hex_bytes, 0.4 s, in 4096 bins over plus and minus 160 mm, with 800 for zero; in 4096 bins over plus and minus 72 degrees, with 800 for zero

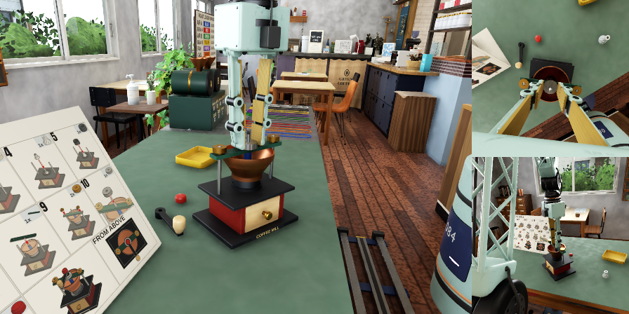R 30 178 638, 0 100 0, 79 0 61, 39. Camera 380, 1 34 94, 100 -2 0

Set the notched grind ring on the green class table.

7FE8056E1800800800D57
